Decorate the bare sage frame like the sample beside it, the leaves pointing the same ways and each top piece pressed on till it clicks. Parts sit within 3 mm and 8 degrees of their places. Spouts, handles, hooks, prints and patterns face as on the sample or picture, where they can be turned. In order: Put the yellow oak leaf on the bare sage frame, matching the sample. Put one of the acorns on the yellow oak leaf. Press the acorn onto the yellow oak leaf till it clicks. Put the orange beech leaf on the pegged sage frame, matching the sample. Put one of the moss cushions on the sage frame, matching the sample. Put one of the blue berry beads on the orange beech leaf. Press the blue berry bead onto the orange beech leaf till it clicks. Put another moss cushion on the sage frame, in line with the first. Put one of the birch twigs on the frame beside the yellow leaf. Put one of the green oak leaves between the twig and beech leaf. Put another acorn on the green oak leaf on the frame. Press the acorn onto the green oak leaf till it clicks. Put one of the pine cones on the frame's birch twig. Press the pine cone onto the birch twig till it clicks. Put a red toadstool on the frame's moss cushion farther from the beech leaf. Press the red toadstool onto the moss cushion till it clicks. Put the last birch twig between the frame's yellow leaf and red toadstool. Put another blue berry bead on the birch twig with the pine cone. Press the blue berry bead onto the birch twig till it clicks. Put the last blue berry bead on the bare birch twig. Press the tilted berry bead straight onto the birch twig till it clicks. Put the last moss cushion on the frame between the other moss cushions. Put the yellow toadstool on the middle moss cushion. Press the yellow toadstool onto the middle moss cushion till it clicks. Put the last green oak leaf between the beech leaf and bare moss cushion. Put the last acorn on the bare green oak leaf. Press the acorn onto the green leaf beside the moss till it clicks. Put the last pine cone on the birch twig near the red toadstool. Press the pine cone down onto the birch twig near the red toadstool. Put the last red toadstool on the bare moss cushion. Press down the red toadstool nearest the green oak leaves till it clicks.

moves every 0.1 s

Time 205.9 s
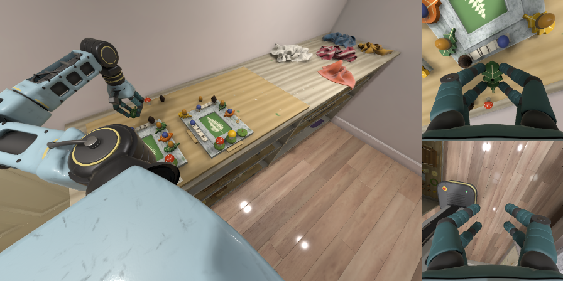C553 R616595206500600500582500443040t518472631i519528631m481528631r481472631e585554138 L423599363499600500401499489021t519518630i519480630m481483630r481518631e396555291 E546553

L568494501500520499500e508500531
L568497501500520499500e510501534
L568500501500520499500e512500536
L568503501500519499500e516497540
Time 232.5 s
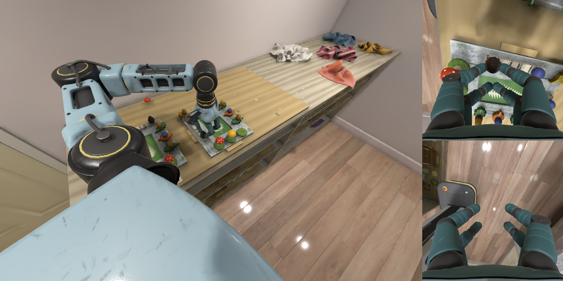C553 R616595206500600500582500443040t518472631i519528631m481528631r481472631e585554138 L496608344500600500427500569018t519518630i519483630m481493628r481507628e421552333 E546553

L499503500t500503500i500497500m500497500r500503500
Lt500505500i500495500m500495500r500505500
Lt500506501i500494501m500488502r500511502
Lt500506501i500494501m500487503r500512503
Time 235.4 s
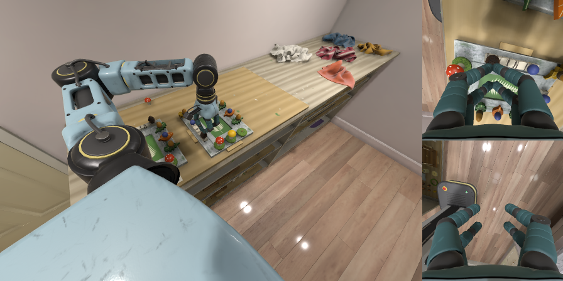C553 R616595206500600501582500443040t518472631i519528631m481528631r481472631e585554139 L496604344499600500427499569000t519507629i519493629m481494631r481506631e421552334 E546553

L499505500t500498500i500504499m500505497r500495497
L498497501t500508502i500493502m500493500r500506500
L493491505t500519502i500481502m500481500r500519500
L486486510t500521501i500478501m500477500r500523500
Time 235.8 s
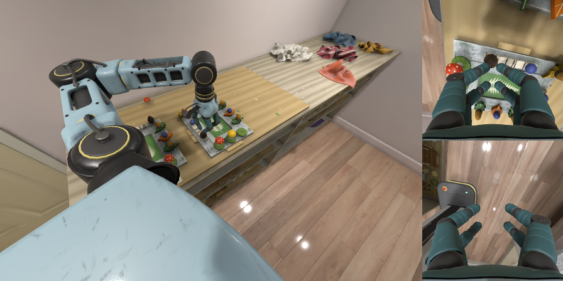C554 R616594206500600500582500443040t518472631i519528631m481528631r481472631e585554137 L495602344499600500427500569018t519518631i519484631m481485631r481515631e420551332 E546553

L474487519t500516500i500481500
L464490528i500490500r500510500
L456496535e477499478
L452500539m500498500e479501479
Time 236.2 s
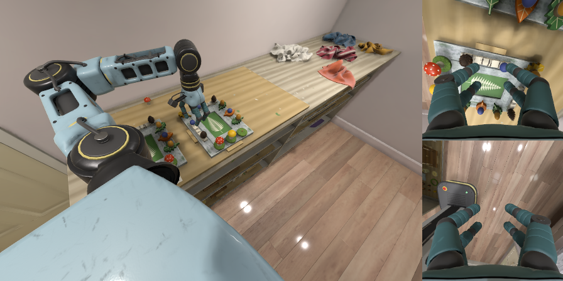C553 R616594206500600500582500443040t518472631i519528631m481528631r481472631e585554138 L482598355500600500427500569042t519529631i519471631m481471631r481529631e413550326 E546553

L451503540
L450503540
L450503539
L450503539
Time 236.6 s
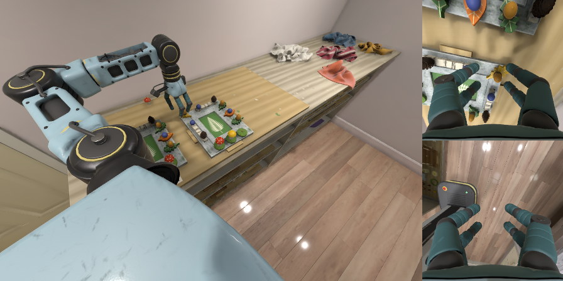C553 R616594206500600500582500443040t518472631i519528631m481528631r481472631e585554138 L465600369501600499427501569043t519529631i519470631m481470631r481529631e408550319 E546553

L450504540
L451505540
L451506540
L451506540
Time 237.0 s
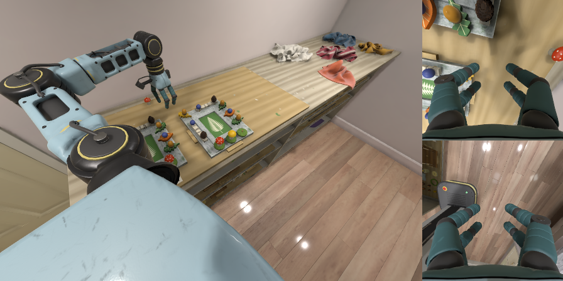C553 R616594206500600500582500443040t518472631i519528631m481528631r481472631e585554137 L447602383501600499427501569043t519529631i519470631m481470631r481529631e407549318 E546553

L451506540
L451506540
L452506540
L454507538
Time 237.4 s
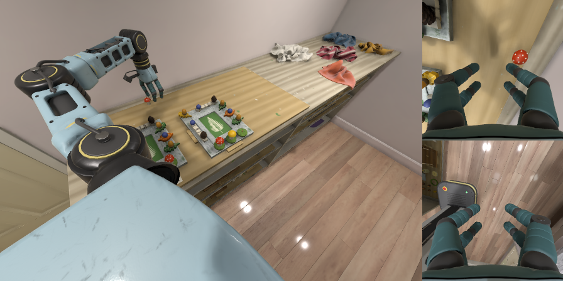C553 R616594206500600500582500443040t518472631i519528631m481528631r481472631e585554137 L430604398501600499427501569043t519529631i519470631m481470631r481529631e411550323 E546553

L462509531
L471510522
L484507512
L493504505
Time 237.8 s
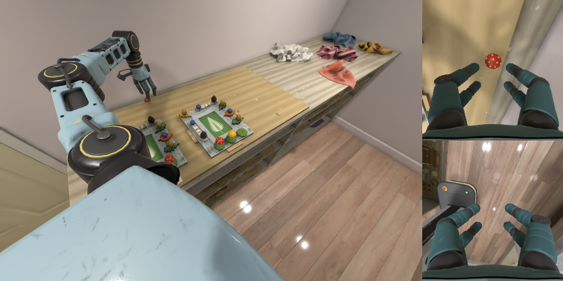C554 R616594206500600500582500443040t518472631i519528631m481528631r481472631e585554137 L420607405501600500427501569043t519529631i519470631m481470631r481529631e417551329 E546553

hold
hold
hold
L500499499
L500502499
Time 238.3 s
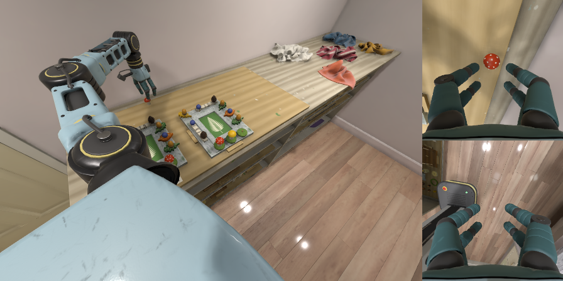C553 R616594206500600500582500443040t518472631i519528631m481528631r481472631e585554137 L420607406500600500427500569043t519529631i519470631m481470631r481529631e417551329 E546553

L501516499
L502530498
L502531498
L501523498
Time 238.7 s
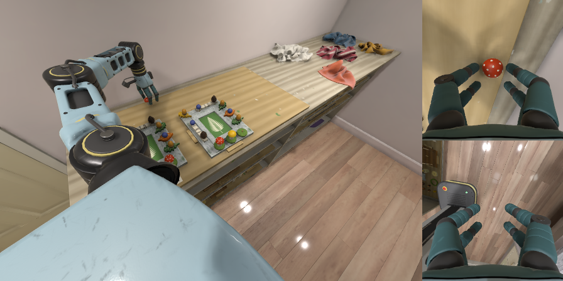C553 R616594206500600500582500443040t518472631i519528631m481528631r481472631e585554137 L421617405500600500427500569043t519529631i519470631m481470631r481529631e417552329 E546553

L500511499
hold
hold
Lt500494500i500506500m500505500r500494500
Lt500488500i500512500m500511500r500488500
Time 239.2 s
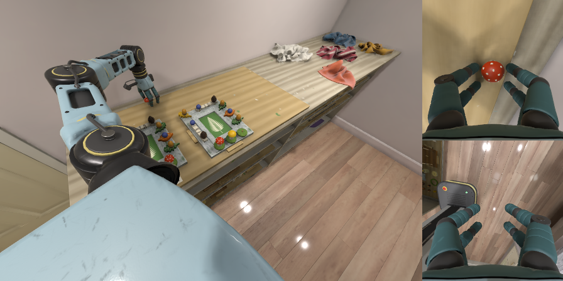C553 R616594206500600500582500443040t518472631i519528631m481528631r481472631e585554137 L421619406500600500427500569041t519529631i519471631m481471631r481528631e418552330 E546553

Lt500488500i500512500m500511500r500488500
Lt500489500i500512500m500511500r500489500
Lt500495500i500505500m500504500r500495500
Lt500496500i500505500m500504500r500496500
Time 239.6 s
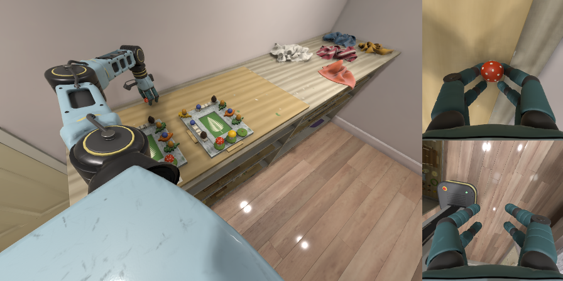C553 R616594206500600500582500443040t518472631i519528631m481528631r481472631e585554137 L421618406500600500427500569016t519515631i519483631m481483631r481516631e418552330 E546553

Lt500499499i500502499m500501499r500498499
Lt500496498i500508497m500506498r500493497
Lt500493497i500512495m500510496r500489495
Lt500491497i500513495m500511496r500489496
L500498499
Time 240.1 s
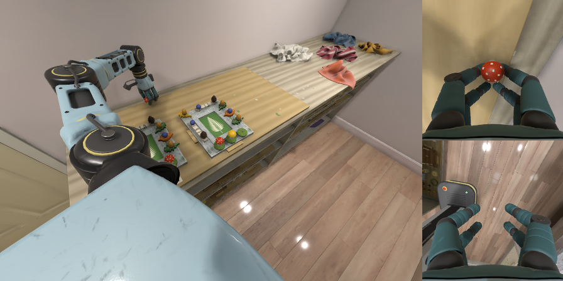C553 R616594206500600500582500443040t518472631i519528631m481528631r481472631e585554137 L421618406500600500427500569013t519514630i519485631m481491628r481506628e418552330 E546553

L501492498
L504484497i500513495
L514475492500502500500
L526470486500505500500
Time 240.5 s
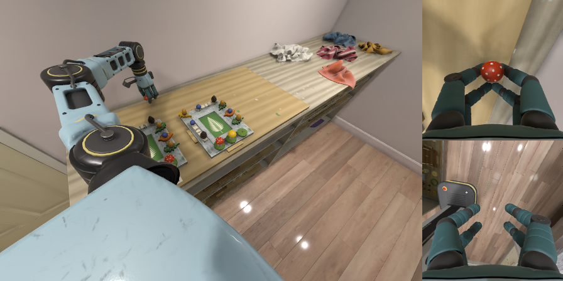C554 R616594206500600500582500443040t518472631i519528631m481528631r481472631e585554137 L423614405500600500428500569012t519514630i519485631m481492627r481505628e416551329 E546553

L540473479500507500500e488498488
L550479473500509500500
L557484470499510500500
L559486469499511499500
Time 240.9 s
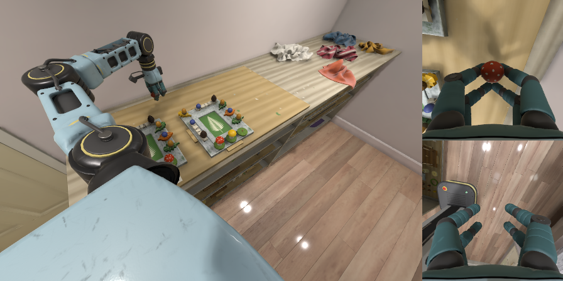C553 R616593206500600500582500443040t518472631i519528631m481528631r481472631e585554138 L439605397499600501435499576012t519514630i519485631m481492627r481505628e412550325 E546553

L560488469499511499500
L560488469499511499500
L560488469499511499500
L560489469499511499500
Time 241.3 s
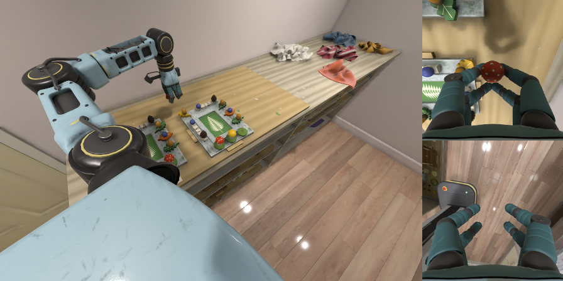C553 R616594206500600500582500443040t518472631i519528631m481528631r481472631e585554138 L460601386500600501446499584012t519514630i519485631m481492627r481505628e413549326 E546553

L560492469499511500500
L561496469499511500500
L561499469499511499500e523502520
L561501468499511499500e526501520
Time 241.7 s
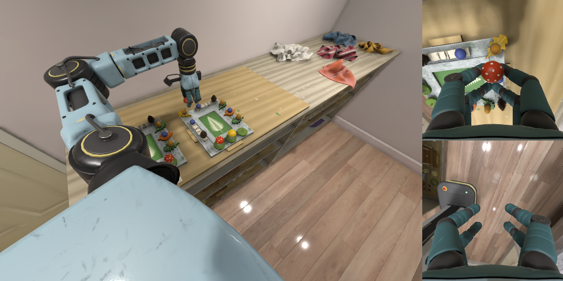C553 R616594206500600500582500443040t518472631i519528631m481528631r481472631e585554138 L482599376499600500457499590012t519514630i519485631m481492627r481505628e420551332 E546553

Re500495499 L560502468500511499500e530500521
Re501498500 L560502468500511499500e535501522
L560502469500511499500e540503523
L560501470499511499500e544503521
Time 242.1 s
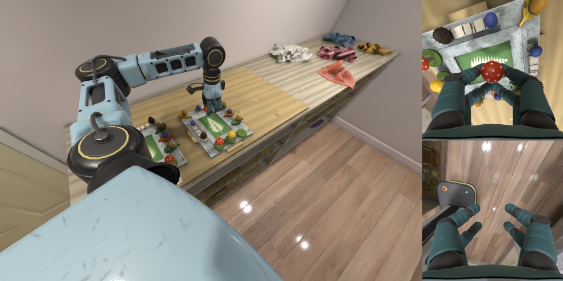C553 R616595206500600500582500443040t518472631i519528631m481528631r481472631e585554137 L503601365500600501470499595012t519514630i519485631m481492627r481505628e432553340 E546553

L560502470499511499500e548502519
L560502470500511499500e550501516
L557505470500511499500
L552509472500510499500
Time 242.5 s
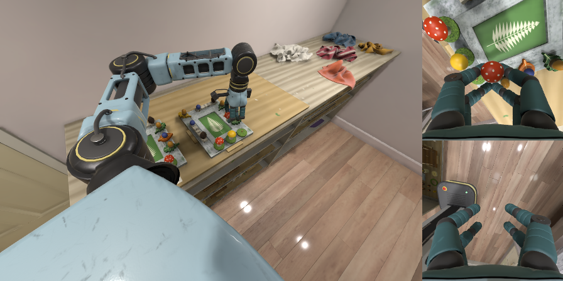C553 R616595206500600500582500443040t518472631i519528631m481528631r481472631e584554137 L525602355500600500483500599012t519514630i519485631m481492627r481505628e449553346 E546553

L541512478500508499500
L530513484500506499500
L516509491
hold
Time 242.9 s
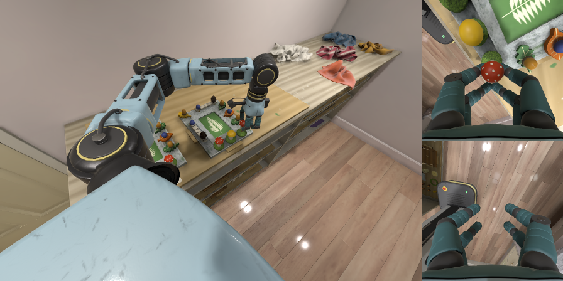C553 R616595206500600500582500443040t518472631i519528631m481528631r481472631e584554137 L537606348500600500492500600012t519514630i519485631m481492627r481505628e461555347 E546553

hold
hold
hold
hold
hold
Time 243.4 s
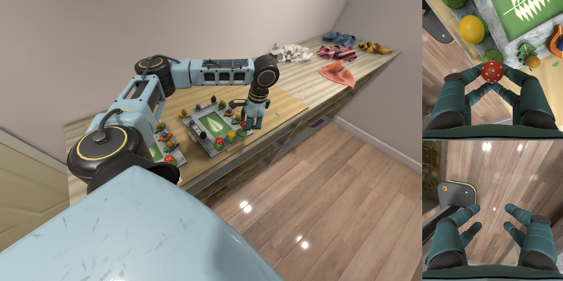C553 R616595206500600500582500443040t518472631i519528631m481528631r481472631e584554137 L538606348500600500492500600012t519514630i519485631m481492627r481505628e461555347 E546553

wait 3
L498503501500498500500
L497506502500496500500
L497508502
L498508501
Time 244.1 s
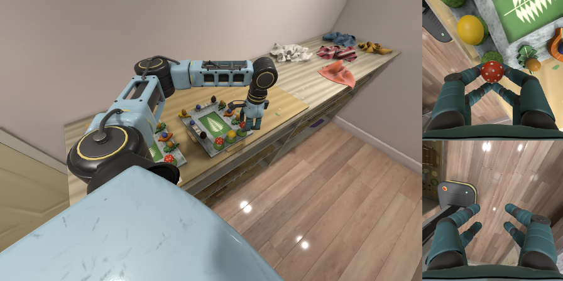C553 R616595206500600500582500443040t518472631i519528631m481528631r481472631e584554137 L537608349500600500489500599012t519514630i519485631m481492627r481505628e460556347 E546553

L499508500
L499508499
hold
hold
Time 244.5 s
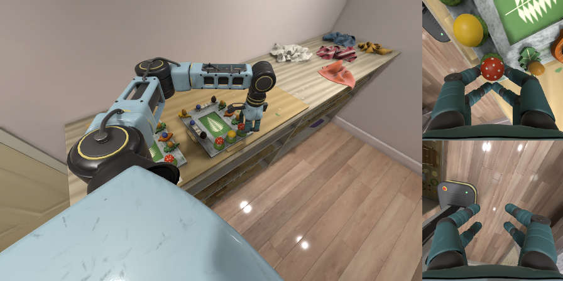C553 R616595206500600500582500443040t518472631i519528631m481528631r481472631e584554137 L537610349500600500488500599012t519514630i519486630m481492627r481505628e460557347 E546553

hold
L499500500
hold
Lt500494498i500509497m500502499r500498499
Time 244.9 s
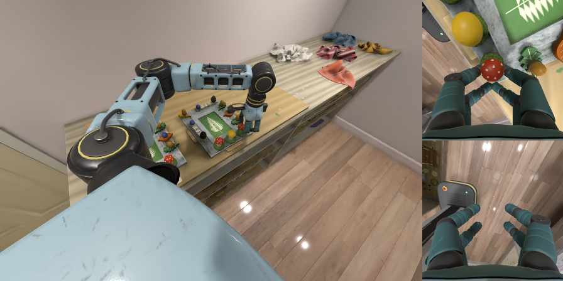C553 R616595206500600500582500443040t518472631i519528631m481528631r481472631e584554137 L537611349500600500488500599012t519514630i519486630m481492627r481505628e460557347 E546553

Lt500498499i500503499m500501500r500499500
Lt500501500i500499500m500499500r500501500
Lt500503500i500497500m500497500r500503500
Lt500505500i500495500m500495500r500505500
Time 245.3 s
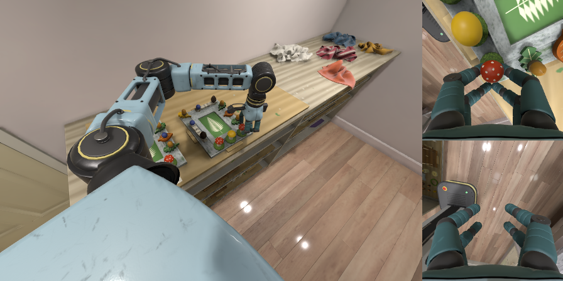C553 R616595206500600500582500443040t518472631i519528631m481528631r481472631e584554137 L537611349500600500488500599015t519515631i519484631m481491628r481506628e460557347 E546553

Lt500509500i500492500m500490502r500513502
Lt500507500i500494500m500489502r500514502
Lm500490502r500512502
Lm500493502r500507502
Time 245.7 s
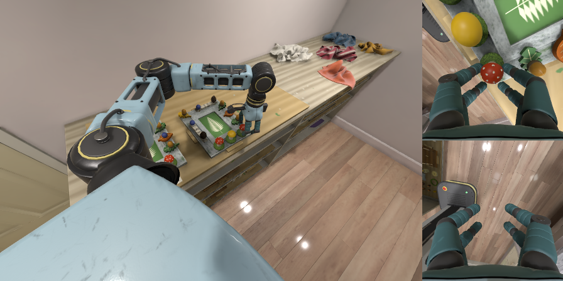C553 R616595206500600500582500443040t518472631i519528631m481528631r481472631e584554137 L537611349500600500488500599030t519523631i519477631m481481629r481519630e460557347 E546553

Lr500504501
L499497500t500505500i500495500m500493501r500507501
L499486499
L499475499
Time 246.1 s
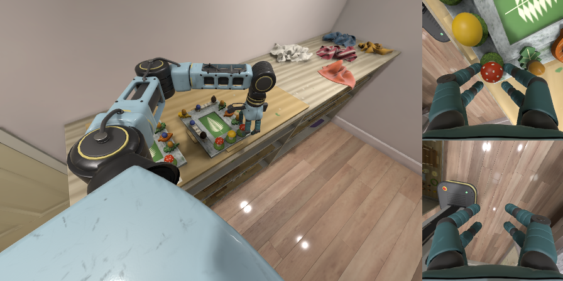C553 R616595206500600500582500443040t518472631i519528631m481528631r481472631e584554137 L537609349500600500488500599037t519527631i519474631m481474631r481525631e460556347 E546553

L499473499
L499479499
L499488500
hold
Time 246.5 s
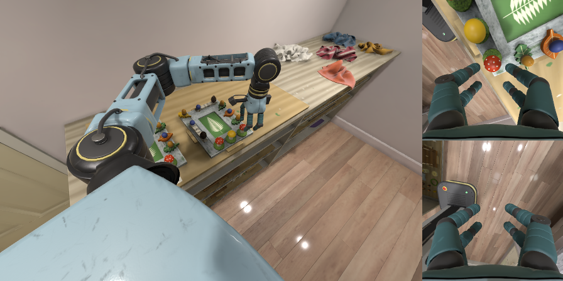C553 R616595206500600500582500443040t518472631i519528631m481528631r481472631e584554137 L537602349500600500488500599040t519528631i519472631m481472631r481527631e461554347 E546553

hold
Lt500496500i500505500m500505500r500495500
hold
Lt500496500
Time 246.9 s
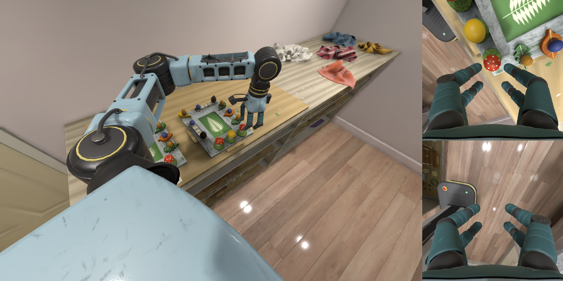C553 R616595206500600500582500443040t518472631i519528631m481528631r481472631e584554137 L537601349500600500488500599034t519525631i519475631m481476631r481524631e461554347 E546553

Lt500496500i500504500m500505500r500495500
Lt500496500i500504500m500505500r500495500
Lt500496500i500504500
Lt500496500i500504500m500504500r500495500
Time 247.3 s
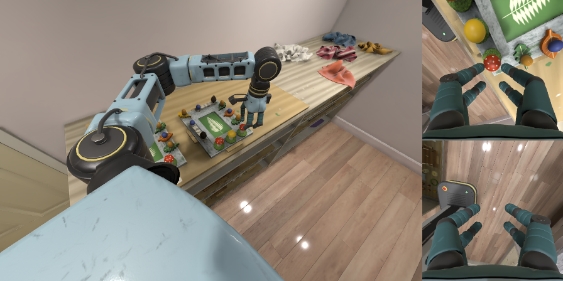C553 R616595206500600500582500443040t518472631i519528631m481528631r481472631e584554137 L537601349500600500488500599025t519521631i519480631m481481631r481519631e461554347 E546553

Lt500496500i500504500m500504500r500495500
Lt500496500i500504500m500504500
Lt500496500i500504500m500504500r500496500
Lt500496500i500504500m500504500r500495500
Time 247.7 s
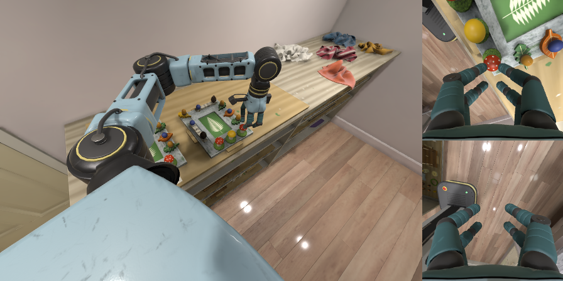C553 R616595206500600500582500443040t518472631i519528631m481528631r481472631e584554137 L537601349500600500488500599016t519516631i519484631m481485631r481514631e461554347 E546553

Lt500496500i500504500m500504500
Lt500496500i500504500m500504500r500495500
Lt500496500i500499500m500504500r500495500
Lt500496500m500504500
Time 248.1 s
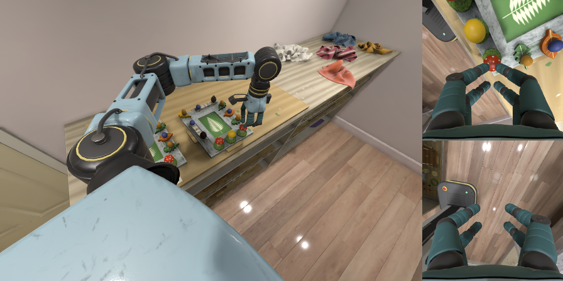C553 R616595206500600500582500443040t518472631i519528631m481528631r481472631e584554137 L537601349500600500488500599008t519511631i519487631m481489631r481509631e461554347 E546553

Lt500496500m500499500r500495500
Lt500496500r500496500
Lt500496500m500498500
Lt500496500
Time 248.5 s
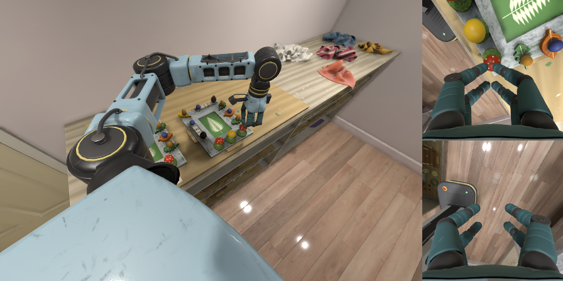C553 R616595206500600500582500443040t518472631i519528631m481528631r481472631e584554137 L537601349500600500488500599006t519507631i519485631m481488631r481505631e461554347 E546553

Lt500499500i500503499m500504499r500497499
L499500499t500497498i500509497m500509497r500492496
L499504499t500494497i500514495m500514495r500487494
L499508499t500494497m500513495e501500500
L499511500m500512495e501501500
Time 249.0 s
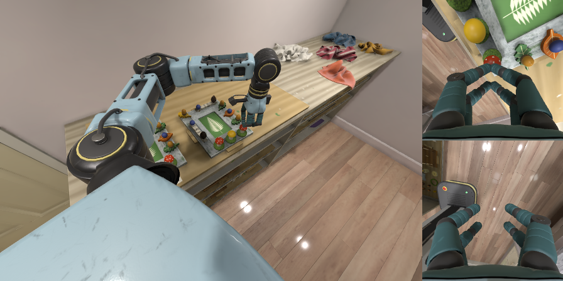C553 R616595206500600500582500443040t518472631i519528631m481528631r481472631e584554137 L537602349500600500488500599000t519503629i519491629m481491630r481503630e461554347 E546553

L499513500t500498499i500505498m500508496r500492496e501502500
Lt500497499i500507497m500511495r500489494
L500512500
hold
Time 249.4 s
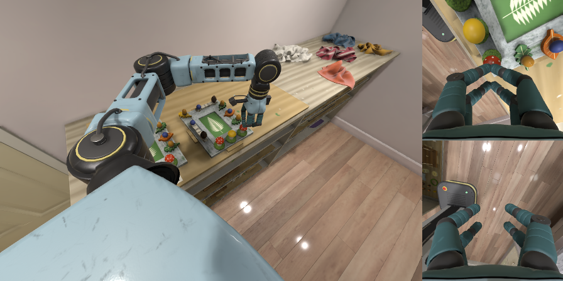C553 R616595206500600500582500443040t518472631i519528631m481528631r481472631e585554138 L538603349500600501488499599000t519503628i519491628m481491630r481503630e462554348 E546553

L499512500i500508497
Lm500512495
L499510500i500508498
L499503500t500503501i500502499m500505497r500497497
L499496500t500508502i500498501m500499499r500505499
L499495500t500522504i500482503m500482501r500523501
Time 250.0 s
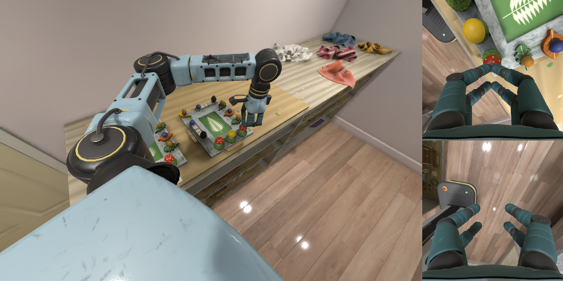C553 R616595206500600500582500443040t518472631i519528631m481528631r481472631e584554138 L537602349499600500488500599001t519507629i519490629m481491630r481506630e461553347 E546553

Lt500523503i500481503m500481501r500524501
Li500484502
hold
hold
